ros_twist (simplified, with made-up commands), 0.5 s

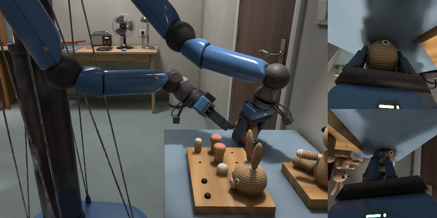R 508 226 843, 71 34 -62, -59 76 -26, 19. L 569 269 807, -32 14 -94, -40 -92 0, 79. Base. Camera 794 -542 1188, -53 78 -34, 83 56 0

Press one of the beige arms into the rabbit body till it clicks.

right_twist: {linear: {x: -0.003, y: -0.002, z: -0.001}, angular: {x: 0.00, y: 0.00, z: 0.00}}
right_gripper: {position: 0.000}
left_twist: {linear: {x: 0.009, y: 0.007, z: 0.008}, angular: {x: -0.01, y: -0.01, z: -0.01}}
left_gripper: {position: 0.069}
cmd_vel: {linear: {x: 0.000, y: 0.000}, angular: {z: 0.000}}
